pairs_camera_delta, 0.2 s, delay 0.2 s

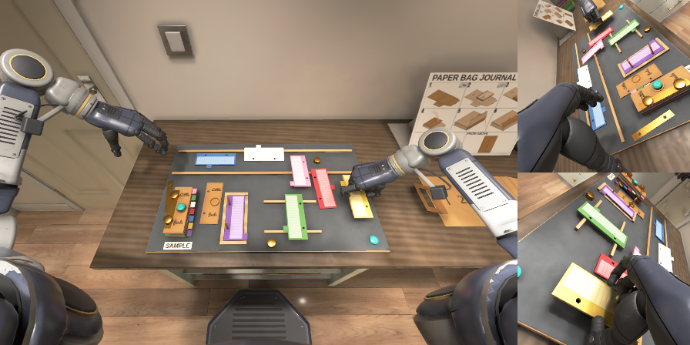R 295 73 627, 0 59 81, -100 1 -1, 30, tips 16 16 108, 16 78 108, 6 44 67, -10 41 60, -21 40 55. L -312 -55 548, 0 59 81, -100 7 -5, 96, tips 15 12 123, 21 -106 124, 4 -106 125, -13 -107 122, -28 -104 102. Base. Head 0 54. Camera 1479, 0 -59 -81

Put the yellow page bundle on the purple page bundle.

R: position x=-73 y=-16 z=+1 rotation rx=-0.2 ry=-4.2 rz=-5.9 grip=-15 thumb thumb_x=+0 thumb_y=+7 thumb_z=-2 index index_x=+1 index_y=-6 index_z=-2 middle middle_x=+0 middle_y=+1 middle_z=-3 ring ring_x=+0 ring_y=+1 ring_z=-3 little little_x=+0 little_y=+1 little_z=-2 | L: position x=+0 y=+0 z=+1 | base forward=+0 left=+0 turn_left=+0.0
